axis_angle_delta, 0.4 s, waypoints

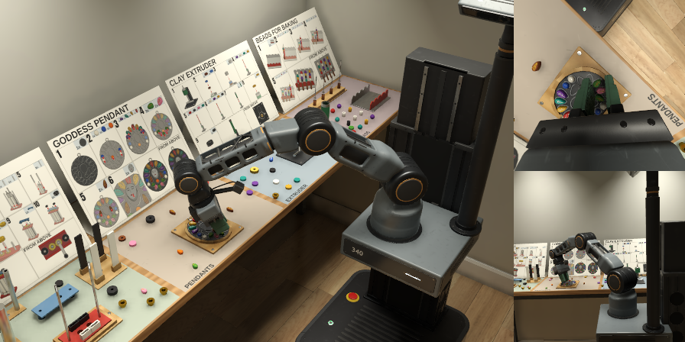R 429 -343 834, -33 26 -91, 62 79 1, 20. Base. Camera 1399 518 1879, -66 -50 -56, -60 80 0

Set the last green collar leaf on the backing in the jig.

position: 3.6 1.0 1.5; rotation: -0.01 0.00 -1.00 16.3; gripper: 2.8
base: 0.0 0.0 0.0
